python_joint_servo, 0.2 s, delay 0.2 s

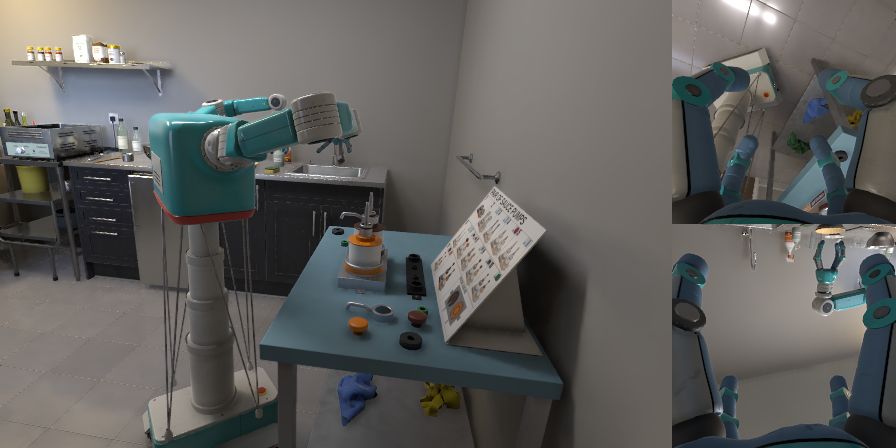R joints 79 99 -70 131 -4 20 60, 398 -173 401, 34 92 -21, -63 39 68, 126, tips 0 -73 123, 72 0 123, 0 72 123, -72 0 123. L joints 78 82 -60 102 -78 99 68, 436 385 282, 0 0 -100, 88 48 0, 70, tips 0 42 123, 41 0 123, 0 -41 123, -42 0 123. Torso joints 510. Base. Camera -279 -1303 500, 50 81 -29, 86 -52 4
right.servo_j([1.372, 1.721, -1.221, 2.285, -0.072, 0.357, 1.046])
right.gripper.move(0.126)
right.move_thumb(0.000, -0.073, 0.123)
right.move_index(0.072, 0.000, 0.123)
right.move_middle(0.000, 0.072, 0.123)
right.move_ring(-0.072, 0.000, 0.123)
left.servo_j([1.362, 1.429, -1.041, 1.783, -1.353, 1.733, 1.189])
left.gripper.move(0.070)
left.move_thumb(0.000, 0.042, 0.123)
left.move_index(0.041, 0.000, 0.123)
left.move_middle(0.000, -0.041, 0.123)
left.move_ring(-0.042, 0.000, 0.123)
torso.move(0.510)
base.move(0.000, 0.000, 0.000)

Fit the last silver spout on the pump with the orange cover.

right.servo_j([1.473, 1.759, -1.264, 2.253, -0.474, 0.829, 1.514])
left.servo_j([1.360, 1.430, -1.042, 1.784, -1.354, 1.732, 1.189])
left.move_thumb(0.000, 0.041, 0.123)
left.move_middle(0.000, -0.042, 0.123)
